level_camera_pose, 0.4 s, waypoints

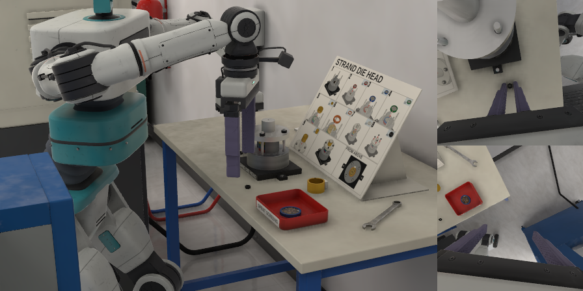R 35 481 1327, 0 100 0, -24 0 -97, 128. L 49 691 1982, 0 100 0, -95 0 -32, 19. Base. Camera 706, -1 32 95, 100 2 0
R509620582500600500476500403128 L512673745500600500405500468019 B500500500

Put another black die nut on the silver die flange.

L513673745500600500405500468000
